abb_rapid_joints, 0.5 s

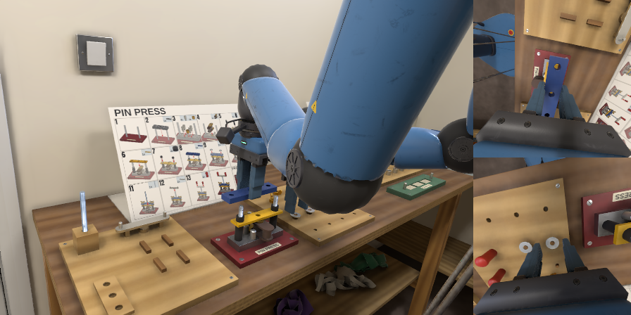R joints -8 8 85 0 -93 8, 484 -158 850, 0 0 -100, 0 100 0, 42. L joints -26 13 95 0 -108 -64, 469 29 940, 0 0 -100, 100 0 0, 30. Torso joints 782. Base. Camera 2 450 1204, 74 -60 -30, -61 -79 7
T_ROB_R: MoveAbsJ [-8.2,8.2,85.0,0.0,-93.2,8.0], vmax, fine, tool0;
T_ROB_R: g_MoveTo 41.6;
T_ROB_L: MoveAbsJ [-25.5,12.9,95.0,0.1,-107.8,-64.5], vmax, fine, tool0;
T_ROB_L: g_MoveTo 29.8;
Set_torso [782.1];
Set_base [0.0,0.0,0.0];

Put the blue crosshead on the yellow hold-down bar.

T_ROB_R: MoveAbsJ [-8.3,8.1,85.3,-0.1,-93.2,8.1], vmax, fine, tool0;
T_ROB_L: MoveAbsJ [-28.9,13.4,92.5,0.1,-105.9,-61.1], vmax, fine, tool0;
T_ROB_L: g_MoveTo 0.0;
Set_base [-0.1,-0.1,0.0];
